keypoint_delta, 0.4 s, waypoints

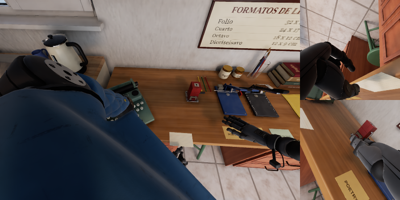R 443 621 229, -10 98 17, -50 -19 84, 28, tips 58 103 74, 33 142 97, 6 153 102, -22 144 97. L 163 672 170, 63 9 77, -36 -85 39, 15, tips 17 -25 123, 25 -68 125, 6 -44 75, -13 -40 67. Camera 1477, 0 80 60, 100 0 0

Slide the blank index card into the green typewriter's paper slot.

R501500500496500504500501496t500501500i500500499m500500500r500500500 L499514502499477500505485500t500500500i499500500m500500500r500500499
